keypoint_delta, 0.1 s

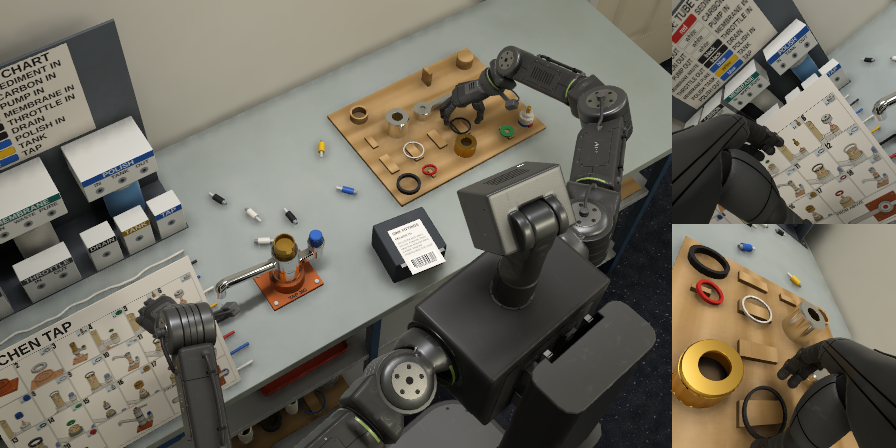R 302 1557 1321, 0 100 0, -100 0 4, 58, tips 13 4 104, 20 74 106, 5 75 105, -8 34 56, -18 33 50. L -259 1296 642, 0 100 0, 65 0 -76, 81, tips 13 10 103, 18 -89 104, 3 -90 105, -11 -90 102, -24 -88 86. Base. Camera 1597, 0 83 55, 100 -1 0

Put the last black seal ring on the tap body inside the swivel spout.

R499516500493499501508499500t500506501i500498500m500496500r500500499l501500500 L500500500500500501500500501 B500500500
